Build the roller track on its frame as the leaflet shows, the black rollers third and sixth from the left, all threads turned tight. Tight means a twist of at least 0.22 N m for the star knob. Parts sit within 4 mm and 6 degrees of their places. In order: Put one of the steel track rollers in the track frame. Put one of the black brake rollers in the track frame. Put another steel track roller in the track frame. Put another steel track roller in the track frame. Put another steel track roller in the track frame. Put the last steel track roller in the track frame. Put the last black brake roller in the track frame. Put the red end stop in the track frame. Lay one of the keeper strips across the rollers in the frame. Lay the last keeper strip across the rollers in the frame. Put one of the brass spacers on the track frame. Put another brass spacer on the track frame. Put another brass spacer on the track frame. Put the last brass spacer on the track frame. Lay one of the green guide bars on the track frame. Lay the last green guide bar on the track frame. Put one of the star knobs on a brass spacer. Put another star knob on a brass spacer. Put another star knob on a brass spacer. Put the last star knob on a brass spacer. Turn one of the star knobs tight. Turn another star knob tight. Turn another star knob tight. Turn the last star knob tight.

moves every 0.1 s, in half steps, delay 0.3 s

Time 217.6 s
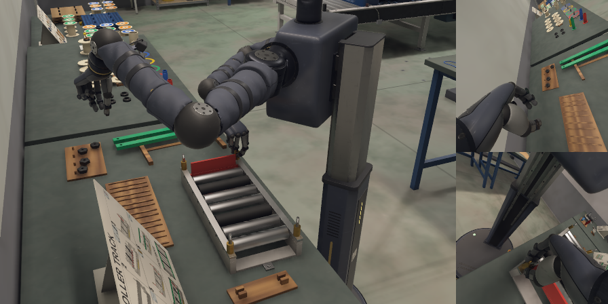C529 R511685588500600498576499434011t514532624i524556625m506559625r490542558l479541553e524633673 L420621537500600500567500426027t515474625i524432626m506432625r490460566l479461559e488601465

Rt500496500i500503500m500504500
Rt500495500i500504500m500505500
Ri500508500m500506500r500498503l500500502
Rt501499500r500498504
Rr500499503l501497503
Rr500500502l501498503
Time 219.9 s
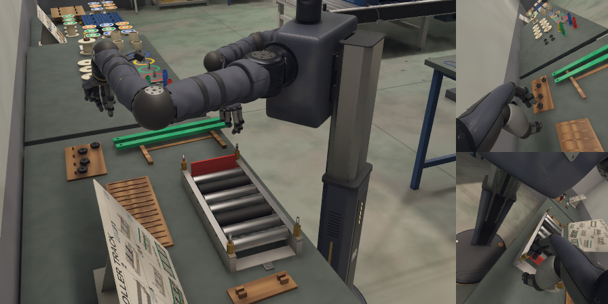C529 R507668603499600498536499407035t515522625i524572625m507572626r490541566l478539560e534625690 L412640577500600500556500417035t515478625i524428626m506428625r490460566l479461560e464599484

R482500575501572498500 L476556625502512501500
R485500575501572498500 L476554625502510501500
R485500572500574500500 L477556623500510503500
R486500570500574500500 L477566618500510503500e487532621
R490500569500574500500 L479580606502510501500e498540618
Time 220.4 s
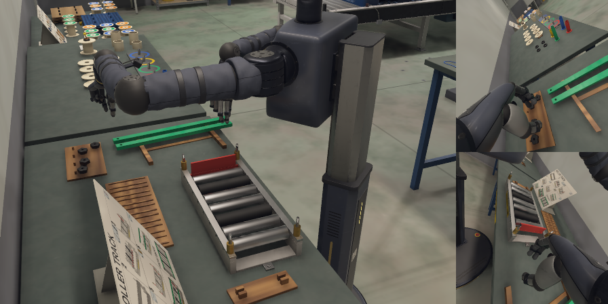C529 R502669624499600499467499405035t515522625i524572625m507572626r490541566l478539560e557622706 L406655611501600500547499412035t515478625i524428626m506428625r490460566l479461560e448603512

R490500566500574500500 L481598582502508501500e508552603
R492500564500574500500 L487610555e515556580
R494500561501574498500 L492594527500502503500
R495498560501574498500 L495568509
R498498560500574500500 L496534502
